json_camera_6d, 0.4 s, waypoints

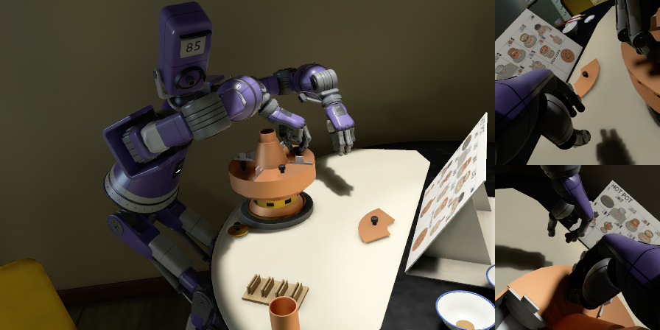R 147 -53 1364, 17 90 41, 97 -7 -24, 12, tips 15 34 124, 23 60 125, 6 62 125, -10 43 56. L 290 -50 1406, 14 91 40, -32 -34 88, 29, tips 15 -25 124, 24 -68 125, 6 -69 125, -10 -40 66. Base. Camera 712, -14 -91 -40
{"right": {"position": [0.147, -0.053, 1.364], "rotation": [0.187, -0.440, 0.878, 0.967, -0.073, -0.243], "gripper": 0.012, "thumb": [0.015, 0.034, 0.124], "index": [0.023, 0.060, 0.125], "middle": [0.006, 0.062, 0.125], "ring": [-0.010, 0.043, 0.056]}, "left": {"position": [0.290, -0.050, 1.406], "rotation": [-0.937, 0.249, -0.245, -0.322, -0.340, 0.884], "gripper": 0.029, "thumb": [0.015, -0.025, 0.124], "index": [0.024, -0.068, 0.125], "middle": [0.006, -0.069, 0.125], "ring": [-0.010, -0.040, 0.066]}, "base": [0.000, 0.000, 0.000]}

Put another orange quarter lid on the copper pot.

{"right": {"position": [0.150, -0.051, 1.366], "rotation": [0.189, -0.426, 0.885, 0.973, -0.041, -0.228], "gripper": 0.014, "thumb": [0.015, 0.032, 0.124], "index": [0.024, 0.061, 0.125], "middle": [0.006, 0.063, 0.125], "ring": [-0.010, 0.043, 0.056]}, "left": {"position": [0.290, -0.050, 1.406], "rotation": [-0.937, 0.249, -0.245, -0.322, -0.340, 0.884], "gripper": 0.029, "thumb": [0.015, -0.025, 0.124], "index": [0.024, -0.068, 0.125], "middle": [0.007, -0.068, 0.125], "ring": [-0.010, -0.040, 0.066]}, "base": [0.000, 0.000, 0.000]}
